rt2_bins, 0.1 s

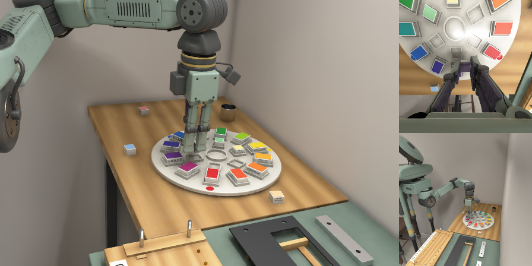R 591 64 69, 0 0 -100, -1 -100 0, 19. Camera 291 -616 438, 38 82 -43, 92 -38 8

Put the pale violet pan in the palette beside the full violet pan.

0 132 133 125 128 128 128 226
